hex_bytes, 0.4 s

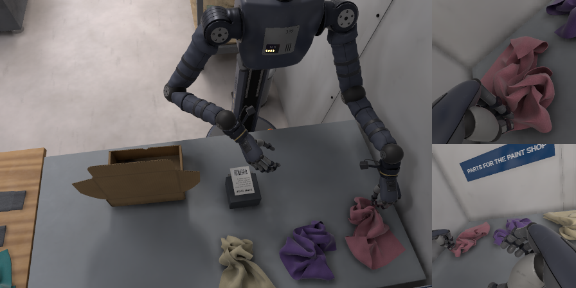R 236 1005 519, 83 56 2, 9 -9 -99, 57, tips 15 10 124, 21 83 125, 4 83 125, -13 83 122, -27 86 109. L 649 1156 405, 0 100 -3, -14 3 99, 0, tips 16 -40 125, 23 -51 126, 4 -50 125, -12 -47 122, -27 -49 109. Base. Camera 1196, 2 87 49, 100 -3 0

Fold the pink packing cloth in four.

80080080080080080067080080080080080080080080080080080080080080080082981364B8507F7800FFF800800800800800800800800800800800800800800800800800800
